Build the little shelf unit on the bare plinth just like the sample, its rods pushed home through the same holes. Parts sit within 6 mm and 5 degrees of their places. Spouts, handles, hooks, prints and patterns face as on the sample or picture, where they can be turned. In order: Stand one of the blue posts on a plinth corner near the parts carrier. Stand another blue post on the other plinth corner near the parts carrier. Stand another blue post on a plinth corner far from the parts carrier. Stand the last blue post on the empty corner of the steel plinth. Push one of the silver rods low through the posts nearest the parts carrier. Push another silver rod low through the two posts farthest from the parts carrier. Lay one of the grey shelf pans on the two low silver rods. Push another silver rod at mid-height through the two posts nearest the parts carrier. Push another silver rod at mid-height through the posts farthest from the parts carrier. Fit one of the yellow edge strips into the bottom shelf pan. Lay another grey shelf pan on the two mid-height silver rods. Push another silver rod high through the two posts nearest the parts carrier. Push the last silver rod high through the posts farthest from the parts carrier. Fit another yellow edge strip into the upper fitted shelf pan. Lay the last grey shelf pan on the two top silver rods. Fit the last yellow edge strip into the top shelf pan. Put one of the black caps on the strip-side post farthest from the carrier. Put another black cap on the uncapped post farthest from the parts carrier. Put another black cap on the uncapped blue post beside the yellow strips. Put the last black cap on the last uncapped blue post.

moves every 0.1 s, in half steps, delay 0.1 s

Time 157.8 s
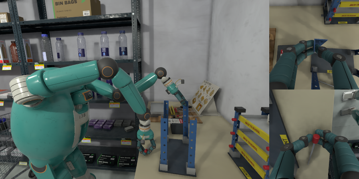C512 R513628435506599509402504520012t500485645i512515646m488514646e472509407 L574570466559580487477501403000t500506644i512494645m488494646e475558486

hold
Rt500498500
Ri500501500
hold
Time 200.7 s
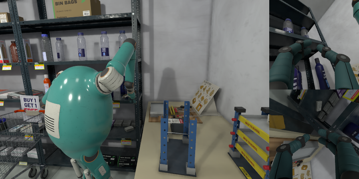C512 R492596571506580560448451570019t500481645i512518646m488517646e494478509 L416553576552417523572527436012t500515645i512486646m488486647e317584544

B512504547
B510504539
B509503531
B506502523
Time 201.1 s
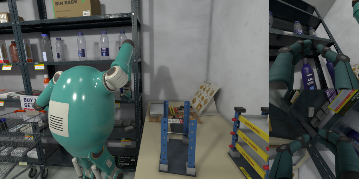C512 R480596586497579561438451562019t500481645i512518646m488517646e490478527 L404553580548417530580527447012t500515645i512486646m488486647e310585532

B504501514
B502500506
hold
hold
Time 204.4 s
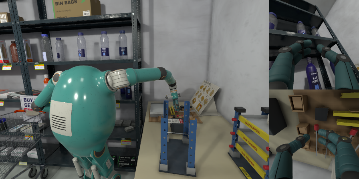C512 R590614555514594471510528595019t500481645i512518646m488518646e543533514 L402553580547417531582527449012t500515645i512486646m488486647e309585530

R502508500
hold
hold
hold
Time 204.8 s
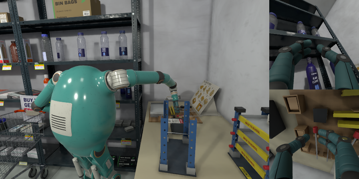C512 R590616555514594469512529595019t500481645i512518646m488518646e542535515 L402553580547417531582527449012t500515645i512486646m488486647e309585530

hold
hold
R502500498
hold
R500500500
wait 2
R498510500500498500500
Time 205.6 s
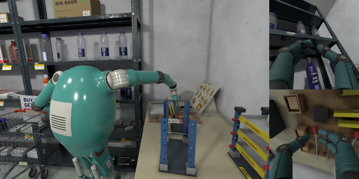C512 R590616555514594469512529595019t500481645i512518646m488518646e542535515 L402553580547417531582527449012t500515645i512486646m488486647e309585530

R496524498
R498530496500498500500
R502526494500498498500
R504522494
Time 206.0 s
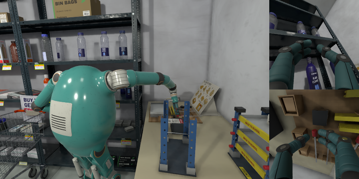C512 R590621554515594469511529595019t500481645i512518646m488518646e542538515 L402553580547417531582527449012t500515645i512486646m488486647e309585530

R504520494
R502514496
hold
hold
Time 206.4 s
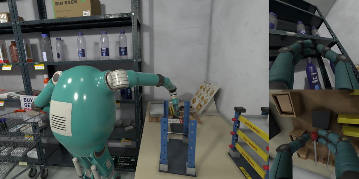C512 R590624554515594469510529595019t500481645i512518646m488517646e542540515 L402553580547417531582527449012t500515645i512486646m488486647e309585530

Rt500502500i500497500m500498500
Rt500504500i500496500m500496500
Ri500496500
Rt500504500i500496500m500496500
Rt500504500i500501500m500501500
Rt500504500i500501500
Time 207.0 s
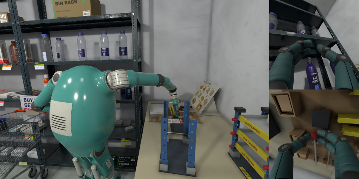C512 R590624554515594469510529595012t500486645i512515647m488515646e542540515 L402553580547417531582527449012t500515645i512486646m488486647e309585530

Rt500502499i500497499m500498499
Rt500507497i500490497m500492498
Rt500512494i500485495m500486496
Rt500514493i500485494m500486495
Rt500512494i500487495m500489496
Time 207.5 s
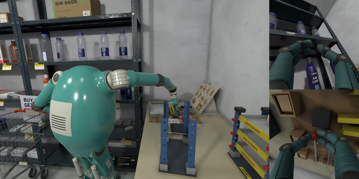C512 R590624554515594469510529595009t500487645i512514647m488513646e542540515 L402553580547417531582527449012t500515645i512486646m488486647e309585530

Rt500513494i500486494m500489495
hold
Rm500488495
hold
R500498498
R500490498
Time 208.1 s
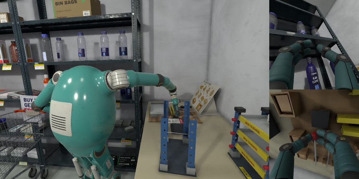C512 R590624554515594470510529595008t500488644i512514646m488513646e542540515 L402553580547417531582527449012t500515645i512486646m488486647e309585530

R500478496e506472498
R500466496
R500462498
R498466502t500509496i500490496m500494497
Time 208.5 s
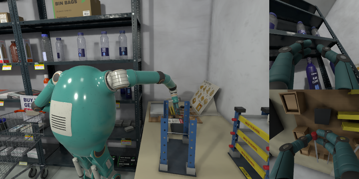C512 R590618553515594469511529595006t500488644i512513646m488510645e543533514 L402553580547417531582527449012t500515645i512486646m488486647e309585530

R500472500i500491497m500495498
R500484500
hold
hold
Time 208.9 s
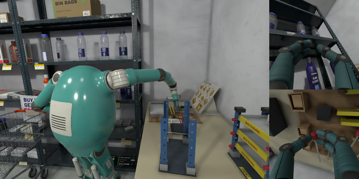C512 R590614553515594469511529595007t500488644i512513646m488511645e544530513 L402553580547417531582527449012t500515645i512486646m488486647e309585530

hold
hold
R486488502502498502500
R468474505506494502500
R448454507512490502500
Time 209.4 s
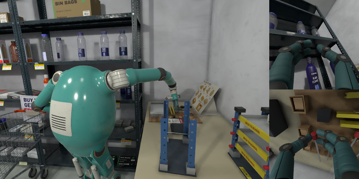C512 R587611554515595472508527596007t500488644i512513646m488511645e546525510 L402553580547417531582527449012t500515645i512486646m488486647e309585530

R430444506514486504500
R420434508516484504500t500510496i500490497m500494498e511410450
R416434510514484504500t500509496m500495498
R416432510514484504500t500511495i500489496m500493497
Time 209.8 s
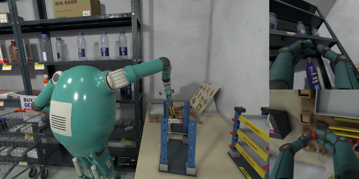C512 R571598556516597484497516599007t500488644i512513646m488511645e549506499 L402553580547417531582527449012t500515645i512486646m488486647e309585530

R416432510516484506500t500509496i500491496m500495498
R418432508516484506500
R416432508514484504500i500491497e493452464
R418434510514484504500e491456468
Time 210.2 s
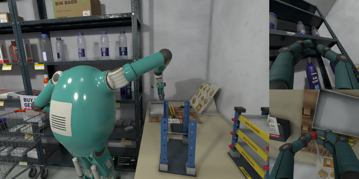C512 R553583558515599498484504599007t500488644i512513646m488511645e548495490 L402553580547417531582527449012t500515645i512486646m488486647e309585530

R416432510516484504500e491462468
R418430510516482504500e491466470
R420432510516482504500e489470478
R418436510514484506500e490472480
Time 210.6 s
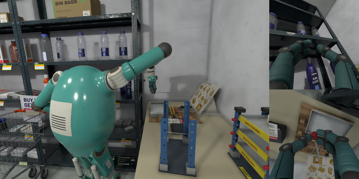C512 R535568560512599512471492596007t500488644i512513646m488511645e546488484 L402553580547417531582527449012t500515645i512486646m488486647e309585530

R420432510516484504500
R422434510516484504500
R428442508512486504500
R444454507510490504500
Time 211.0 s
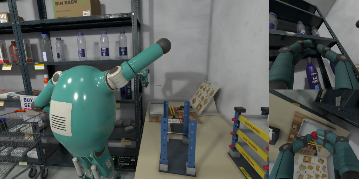C512 R518554562507597524461481590007t500488644i512513646m488511645e544482480 L402553580547417531582527449012t500515645i512486646m488486647e309585530

R462470505508492502500
R482486502
hold
hold
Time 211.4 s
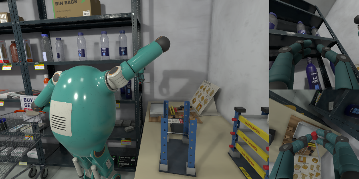C512 R513550562505596527458477588007t500488644i512513646m488511645e543481480 L402553580547417531582527449012t500515645i512486646m488486647e309585530

hold
hold
R482500502502496502500
R460500505506492504500
R436500510510488506500e486488516
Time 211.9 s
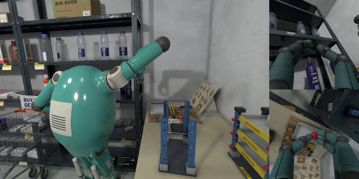C512 R509550563503596529456475586007t500488644i512513646m488511645e543481481 L402553580547417531582527449012t500515645i512486646m488486647e309585530

R422500510512488506500
R430500508510488506500
R452500505506492504500
R476500503502496504500i500490496
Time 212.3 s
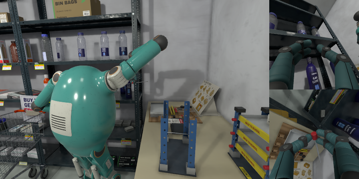C512 R496550565497593536451468581007t500488644i512513646m488511645e540479484 L402553580547417531582527449012t500515645i512486646m488486647e309585530

R494500502502498502500
hold
hold
R500500500502498502500
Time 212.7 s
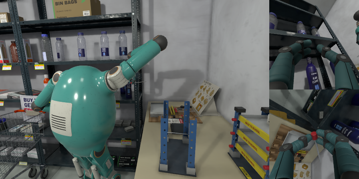C512 R494550565496593537450466580007t500487644i512513646m488511645e540478485 L402553580547417531582527449012t500515645i512486646m488486647e309585530

R500500500504496502500
hold
hold
hold
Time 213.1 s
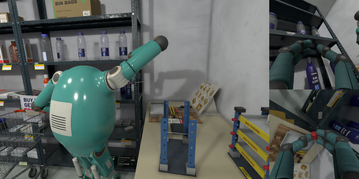C512 R494550565494592538449465578007t500487644i512513646m488511645e541479484 L402553580547417531582527449012t500515645i512486646m488486647e309585530

B499499498
B498498493
B495496486
B492494478
B490491470
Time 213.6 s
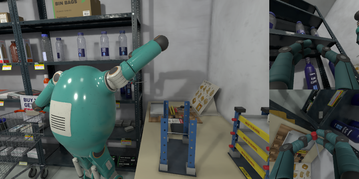C512 R496550561495592538451465580007t500487644i512513646m488511645e541479477 L405553579548417530580527447012t500515645i512486646m488486647e312585532

B487489463
B485487456
B483486449
B480484443
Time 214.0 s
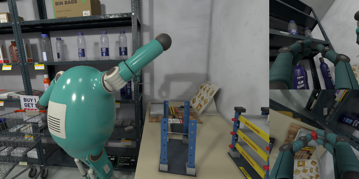C512 R506550544500592538461465585007t500487644i512513646m488511645e540479453 L417553573551417524573527438012t500515645i512486646m488486647e320585538

B478483439
B477482434
B475481429
B473480425
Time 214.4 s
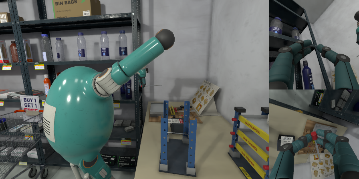C512 R516550519506592538476464590007t500487644i512513646m488511645e536479427 L433553562554417515562527426012t500515645i512486646m488486647e330585543

B472479422
R498498498 B472478420
B471477418
B470477416
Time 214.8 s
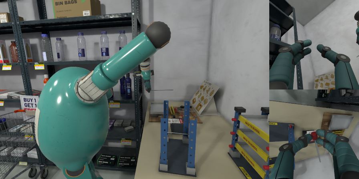C512 R522550477516592535500464593007t500487644i512513646m488511645e514479378 L454553540556417500540527413012t500515645i512486646m488486647e352585549

B470478417
B471478418
B471478418
B472478420
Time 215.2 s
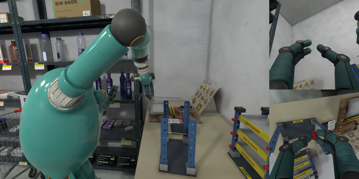C512 R518550436524592530524464590007t500487644i512513646m488511645e486479342 L468553514554417486517527405012t500515645i512486646m488486647e371585549

B473479423
B474480427
B475481429
B477482434
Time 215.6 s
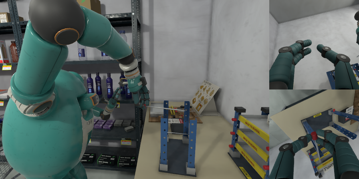C512 R506550401531592524544464583007t500487644i512513646m488511645e453479318 L475553489550417474495527404012t500515645i512486646m488486647e388585544

B479483439
Rt500510496m500496499 B481484445
B483486451
B485488458
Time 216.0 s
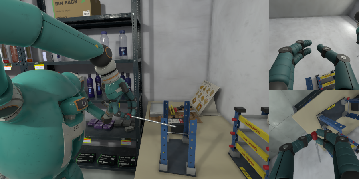C512 R492550378534592518556464574007t500487644i512513646m488511645e431479306 L476553470545417466480527406012t500515645i512486646m488486647e397585540

B487490464
B490492472
B493494479
B496496487
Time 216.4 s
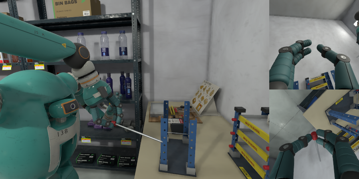C512 R479550363536592514565464567007t500488644i512513646m488511646e410479299 L474552456541417461469527409012t500515645i512486646m488486647e405585535

B499499494
hold
hold
hold
